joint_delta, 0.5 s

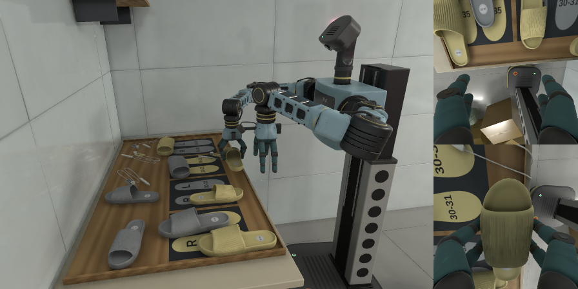R joints 86 28 -88 94 -94 90 62, 476 -71 84, 0 -1 -100, -100 -7 0, 70, tips 19 -41 131, 19 44 131, -19 41 131, -19 -39 131. L joints 102 66 -85 120 -78 101 -34, 397 247 200, 0 0 -100, 0 -100 0, 112, tips 19 66 131, 19 -66 131, -19 -66 131, -19 66 131. Torso joints 637. Base. Camera 581 1103 599, -3 -93 -37, -100 4 -3

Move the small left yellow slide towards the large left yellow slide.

R452489469486456445485485t500514499i500478498m500480497r500519497 L500501500500500500499500 B500500500
